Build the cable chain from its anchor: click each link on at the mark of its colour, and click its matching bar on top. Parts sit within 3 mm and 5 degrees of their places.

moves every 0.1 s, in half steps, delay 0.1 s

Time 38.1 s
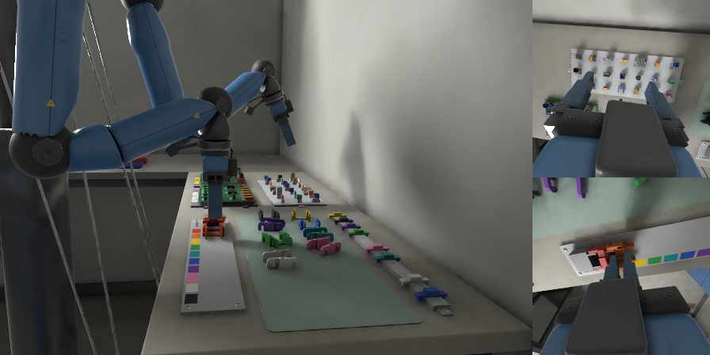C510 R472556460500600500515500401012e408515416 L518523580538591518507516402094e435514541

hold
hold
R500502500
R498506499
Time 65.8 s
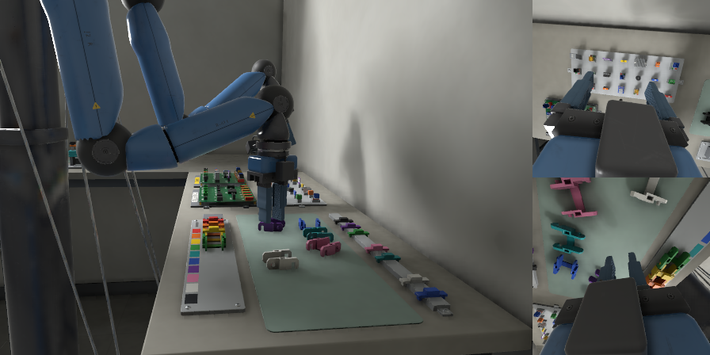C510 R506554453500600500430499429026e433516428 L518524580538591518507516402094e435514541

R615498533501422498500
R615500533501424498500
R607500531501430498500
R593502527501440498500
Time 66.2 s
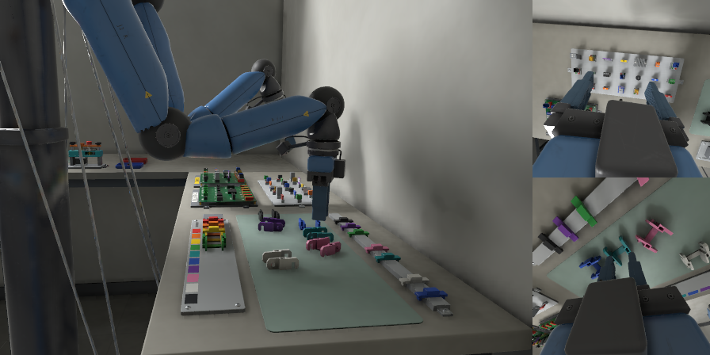C510 R531554460499600500481499402026e457508436 L518523580538591518507516402094e435514541

R571512522501458498500
R552522515501476498500
R529524509501490498500
R512520503
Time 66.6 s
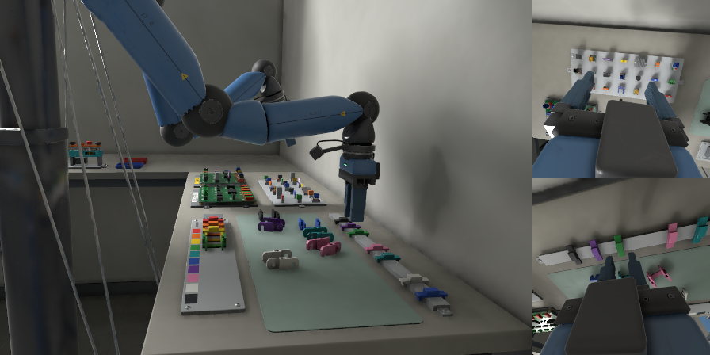C510 R548557465499600500515500401026e472498441 L518524580538591518507516402094e435514541

hold
R498504499
hold
hold
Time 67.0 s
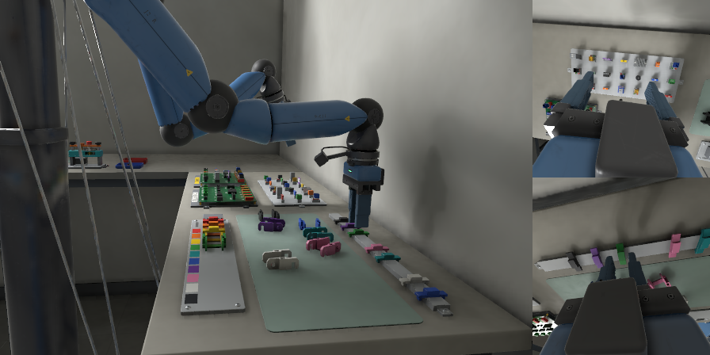C510 R550559465500600500516500401026e474497441 L518524580538591518507516402094e435514541

R500510500
R501520498500502500500
R501520498
R502516501500502500473
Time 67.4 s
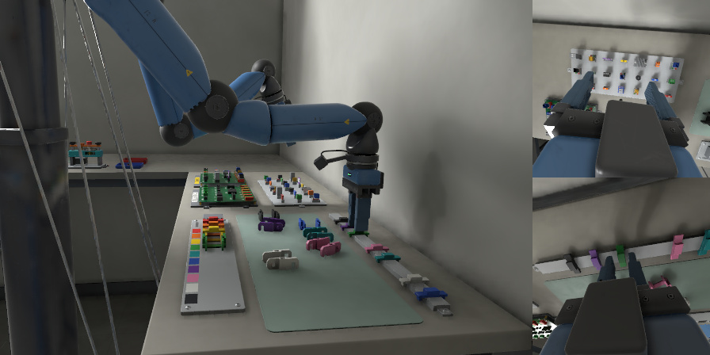C510 R550562465500600500515500401026e474497441 L518524580538591518507516402094e435514541

R502508501
R500502500
hold
hold
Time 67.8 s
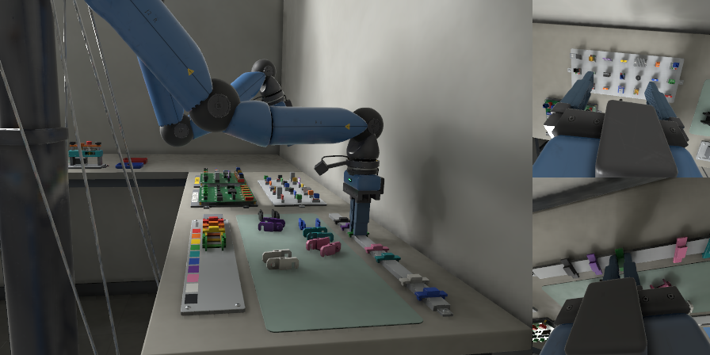C510 R550564465500600500514500401012e474497441 L518524580538591518507516402094e435514541

hold
R500498500
R500486500
R496470498
R478452495
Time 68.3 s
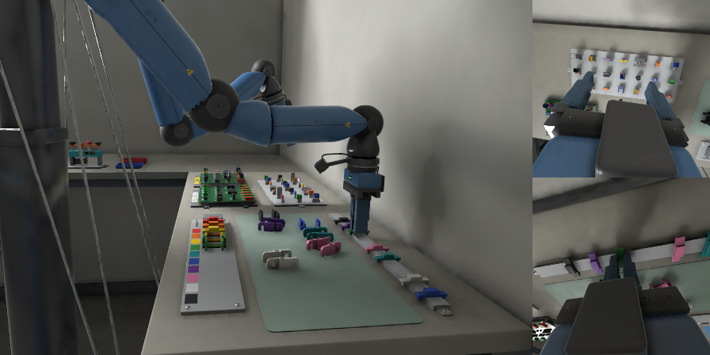C510 R550561465500600500514500401012e474497441 L518524580538591518507516402094e435514541

R456444486
R425460477
R398482469
R386496466
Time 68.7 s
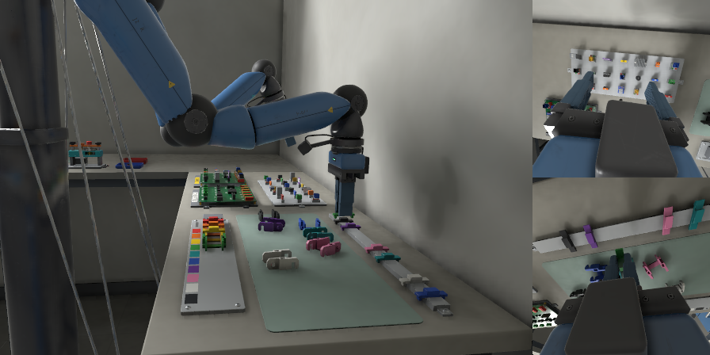C510 R538553461501600500514500401012e465504438 L518524580538591518507516402094e435514541

R384498465499498502500
R384500465
R386500466
R386500466
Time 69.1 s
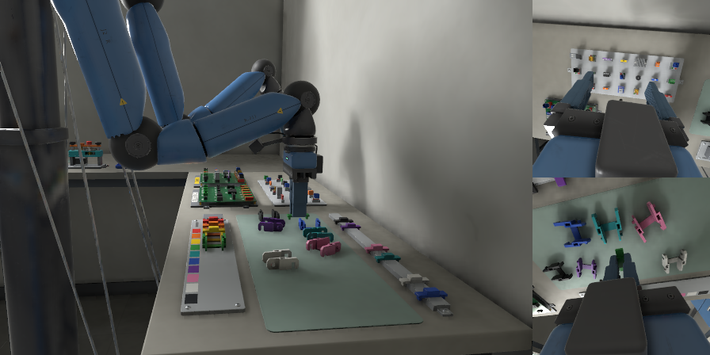C510 R513552454501600500515500401012e442514431 L518524580538591518507516402094e435514541

R389500465
R394500467
R403500471
R419502476
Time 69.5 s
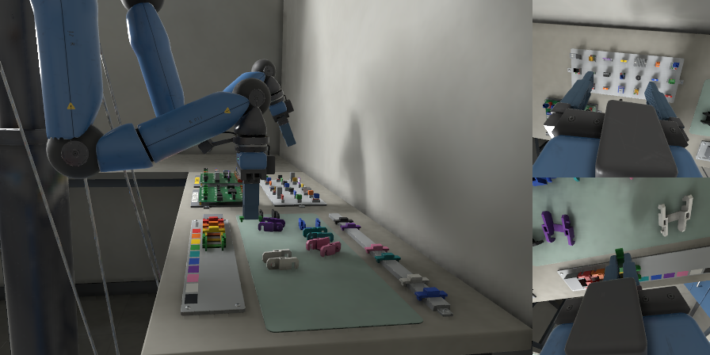C510 R489552447501600500515500401012e419517424 L518523580538591518507516402094e435514541

R433506478
R450514484
R467520490
R483520494
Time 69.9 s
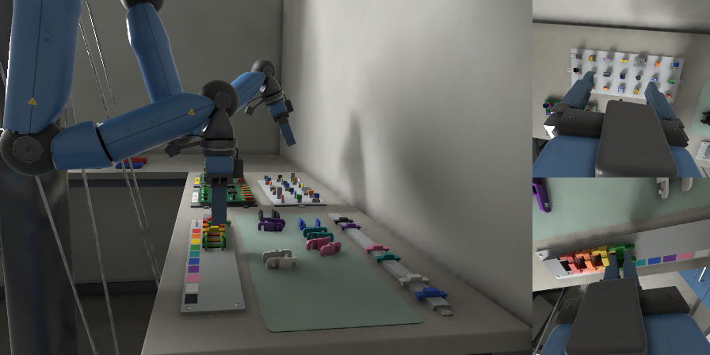C510 R476554442500600500515500401012e403515418 L518523580538591518507516402094e435514541

R492516498
hold
hold
hold
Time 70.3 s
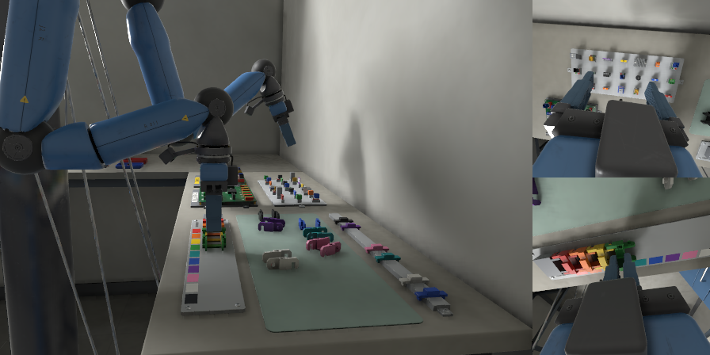C510 R474556442500600500515500401012e400514417 L518524580538591518507516402094e435514541

R501506498
R501512498
R500514500
R500514500
R500518500
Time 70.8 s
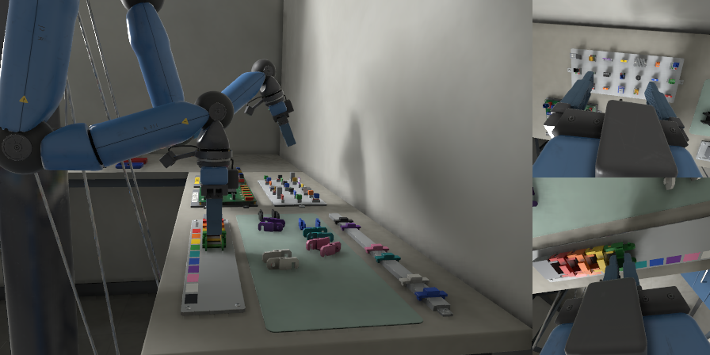C510 R474559442500600500515500401012e400514417 L518524580538591518507516402094e435514541

R500520500
R500524500
hold
R500512500
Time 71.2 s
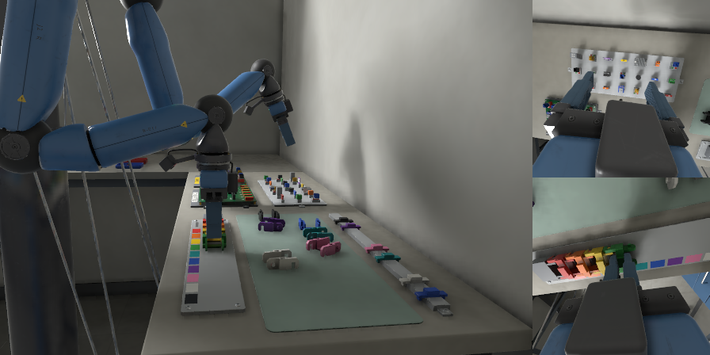C510 R474560442501600500515500401012e400514417 L517523580538591518507516402094e435514541

R500500500
R500496500
hold
hold
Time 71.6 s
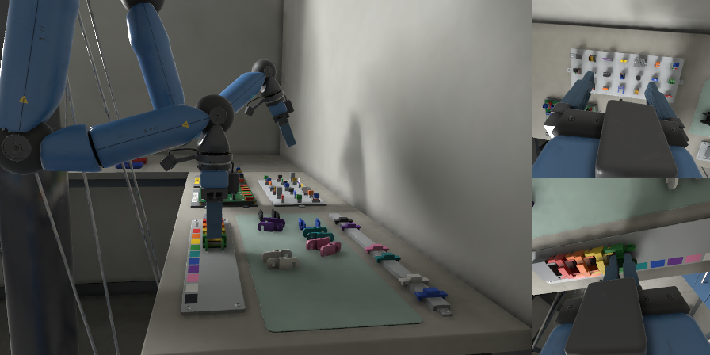C510 R474560442500600500515500401012e399514417 L518524580538591518507516402094e435514541

R500496500500500500510
R500496500500500500500
hold
hold
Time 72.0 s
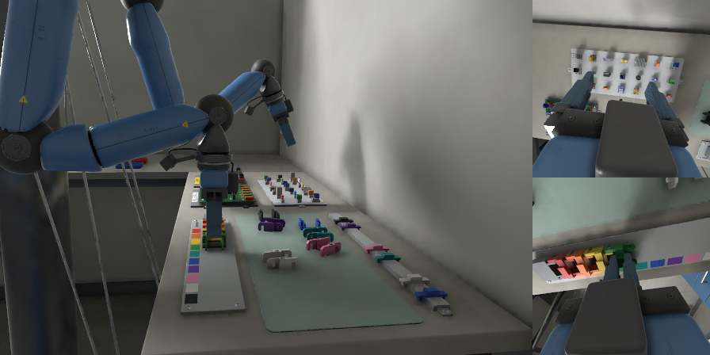C510 R474560442500600500515500401012e400514417 L518523580538591518507516402094e435514541

hold
hold
R500498500
R506488501
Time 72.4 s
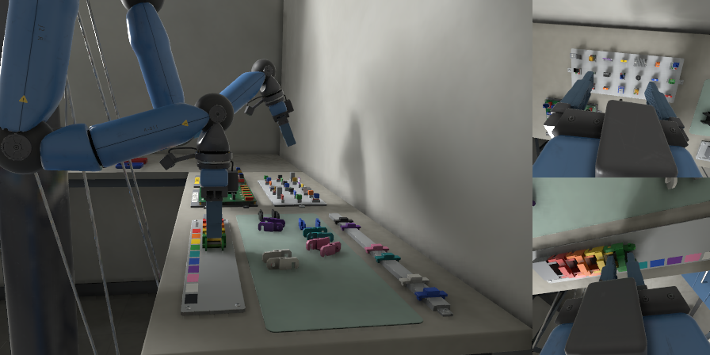C510 R474559442500600500515500401022e400514417 L518523580538591518507516402094e435514541

R517476506500500500532
R549476518
R582484528
R604492537500498500500
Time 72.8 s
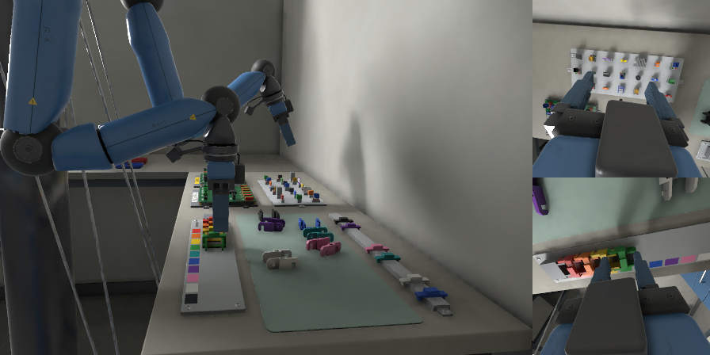C510 R479555444500600500515500401050e406515419 L518523580538591518507516402094e435514541

R616498540
R620498541500498500500
R616498540
R606500537501498498500
